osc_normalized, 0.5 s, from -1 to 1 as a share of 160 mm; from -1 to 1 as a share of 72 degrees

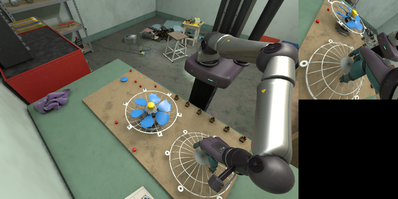R 546 276 93, 0 0 -100, -38 -93 -1, 57, tips 15 -2 125, 15 94 127, 6 44 63, -10 42 56, -22 41 51. Base. Camera 795 263 626, -45 -48 -76, -70 71 -3

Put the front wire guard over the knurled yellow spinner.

[-0.017, -0.318, 0.595, 0.000, 0.000, 0.000, 0.14, 0.000, 0.000, 0.000, 0.000, 0.000, 0.000, 0.000, 0.000, 0.000, 0.000, 0.000, 0.000, 0.000, 0.000, 0.000, 0.000, 0.000, 0.000]
